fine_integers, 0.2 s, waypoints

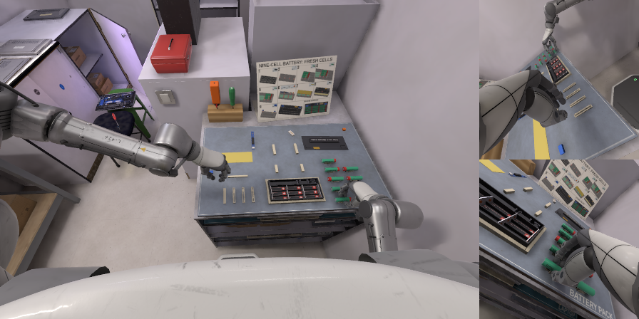R 379 -444 40, 7 0 -100, 100 1 7, 15, tips 16 35 134, 25 66 135, 6 66 135, -11 43 71. L 444 68 147, 0 0 -100, 2 100 0, 12, tips 16 -36 134, 25 -65 135, 6 -65 135, -11 -44 71. Base. Camera 124 -4 751, 55 -2 -84, -4 -100 0
37905,-44390,4022,21769,21919,737,1509,1592,3452,13402,2527,6597,13527,637,6567,13515,-1090,4337,7092,44422,6751,14694,-237,-31394,8,1218,1624,-3648,13405,2536,-6476,13536,647,-6496,13478,-1068,-4361,7121,0,0,0

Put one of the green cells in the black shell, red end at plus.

37968,-44417,3950,21906,21868,744,0,1684,4415,13132,2444,6154,13357,657,6078,13341,-1090,4437,6792,44459,6850,14769,-238,-31395,12,1128,1613,-3713,13344,2528,-6431,13533,645,-6497,13475,-1065,-4355,7039,10,82,-2
